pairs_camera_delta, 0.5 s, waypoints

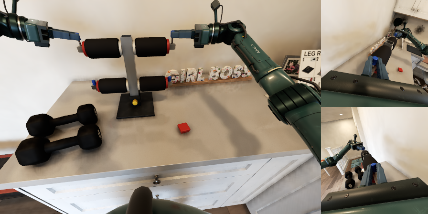R 54 -277 498, -99 -8 15, 17 -64 75, 14. L -304 -252 466, 82 -12 56, 52 55 -65, 14. Base. Head -7 40. Camera 441, 0 -77 -64

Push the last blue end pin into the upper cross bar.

R: position x=+0 y=+9 z=+9 rotation rx=+0.0 ry=+0.3 rz=-0.4 grip=-14 | L: position x=+0 y=+10 z=+8 rotation rx=+0.5 ry=+0.0 rz=+0.0 grip=-14 | base forward=+0 left=+0 turn_left=+0.0
